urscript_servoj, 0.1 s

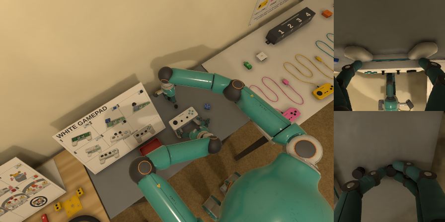R joints 114 34 -65 48 82 -94 46, 673 -97 19, 1 0 -100, 99 -14 1, 10, tips 0 -14 145, 12 14 147, -12 14 147. L joints 130 33 -96 121 -132 84 -159, 483 -62 26, 68 -12 -73, 24 97 6, 126, tips 0 62 145, 12 -104 128, -12 -58 146. Torso joints 328. Base. Camera 269 168 995, 34 -19 -92, -66 -74 -9
servoj([1.9928, 0.5973, -1.1277, 0.8424, 1.4235, -1.6445, 0.8072]) # right
rq_move(234) # right
set_thumb([0.000, -0.014, 0.145]) # right
set_index([0.012, 0.014, 0.147]) # right
set_middle([-0.012, 0.014, 0.147]) # right
servoj([2.2696, 0.5702, -1.6814, 2.1205, -2.2964, 1.4726, -2.7793]) # left
rq_move(0) # left
set_thumb([0.000, 0.062, 0.145]) # left
set_index([0.012, -0.104, 0.128]) # left
set_middle([-0.012, -0.058, 0.146]) # left
set_torso([0.328])
set_base([0.000, 0.000, 0.0000])

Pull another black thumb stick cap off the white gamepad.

servoj([1.9942, 0.5939, -1.1279, 0.8332, 1.4235, -1.6441, 0.8020]) # right
rq_move(230) # right
set_thumb([0.000, -0.015, 0.145]) # right
set_index([0.012, 0.016, 0.147]) # right
set_middle([-0.012, 0.016, 0.147]) # right
servoj([2.2570, 0.5660, -1.6908, 2.1106, -2.2912, 1.4602, -2.7840]) # left
rq_move(3) # left
set_thumb([0.000, 0.059, 0.146]) # left
set_middle([-0.012, -0.059, 0.147]) # left
